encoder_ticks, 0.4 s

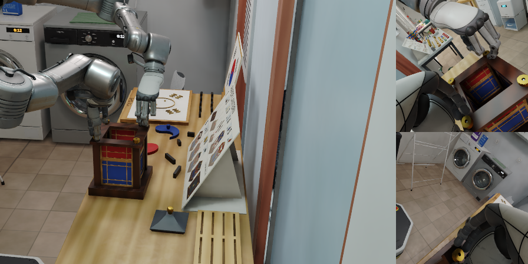R joints 59 49 -73 122 88 -55 -35, 459 -46 199, 2 -1 -100, -37 93 -2, 24, tips 15 30 134, 26 71 135, 7 71 135, -11 44 70. L joints 62 49 -71 106 92 -51 -31, 581 78 202, 0 2 -100, 3 100 2, 24, tips 15 -31 134, 25 -71 135, 7 -71 136, -11 -43 70. Torso joints 850. Base. Camera 848 -1397 842, -6 91 -41, 100 9 4
2714,2605,1222,3442,3049,1424,1653,24,15,30,134,26,71,135,7,71,135,-11,44,70,2750,2604,1241,3253,3090,1465,1700,24,15,-31,134,25,-71,135,7,-71,136,-11,-43,70,850,0,0,2048

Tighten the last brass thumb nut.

2811,2476,1210,3265,3302,1133,1106,24,16,31,134,26,71,135,7,71,135,-11,44,71,2571,2578,1318,3402,2492,1363,2474,24,15,-31,134,25,-70,135,7,-71,136,-11,-43,71,851,0,0,2048
